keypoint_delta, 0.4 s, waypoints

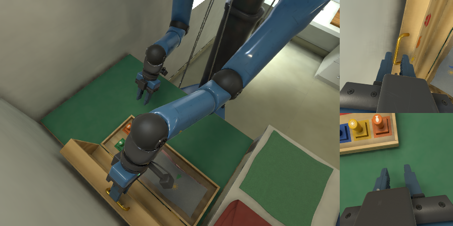R -85 702 432, -27 90 -35, -80 -1 60, 32. L -104 520 34, -37 82 -45, 52 58 63, 21. Base. Camera 804, 5 89 46, 100 -6 0

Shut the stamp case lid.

R500500500500500499500500499 L487537481498500500498499500 B500500500
